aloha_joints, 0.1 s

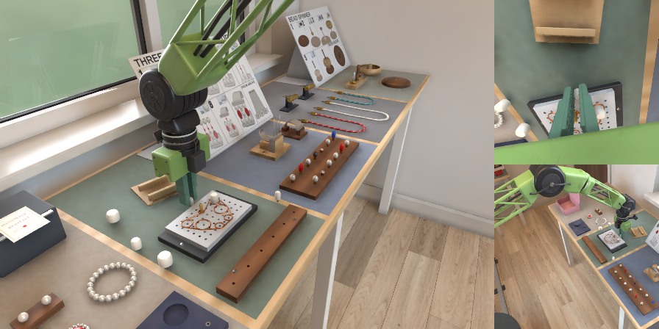R joints 3 71 62 0 47 -3, 1097 -55 19, 0 0 -100, -1 -100 0, 11. Torso joints 740. Camera 673 360 446, 48 -72 -50, -84 -54 -2
[0.053, 1.243, 1.074, 0.003, 0.824, -0.050, 0.10, 0.740]

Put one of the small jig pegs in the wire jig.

[0.051, 1.194, 1.129, 0.002, 0.816, -0.047, 0.07, 0.741]
